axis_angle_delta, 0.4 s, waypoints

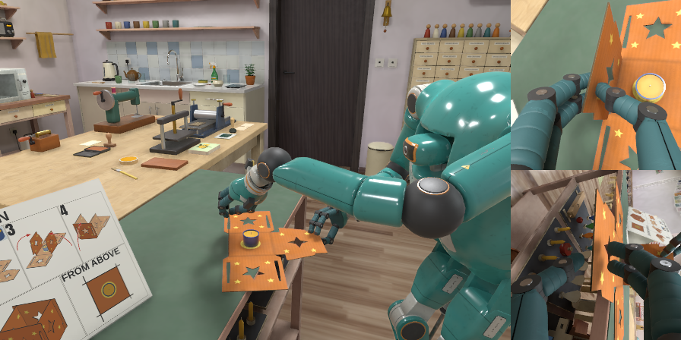R 406 -35 802, 70 65 -28, 30 9 95, 25, tips 0 -21 145, 12 21 147, -12 21 146. L 653 33 923, 42 -58 -70, -91 -19 -38, 0, tips 0 7 144, 12 -6 146, -12 -5 146. Base. Camera 631 859 1319, -5 -94 -33, -100 5 0

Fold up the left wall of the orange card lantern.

right position: 0.7 -0.1 0.3; rotation: -0.02 -0.71 -0.70 0.7; gripper: 2.5; thumb: 0.0 0.0 0.0; index: 0.0 0.0 0.0; middle: 0.0 0.0 0.0
left position: 0.1 0.1 0.0; rotation: -0.16 0.99 -0.01 2.6; gripper: 0.0; thumb: 0.0 -2.2 -1.2; index: 0.0 2.8 -1.9; middle: 0.0 2.1 -1.2
base: 0.0 0.0 0.0
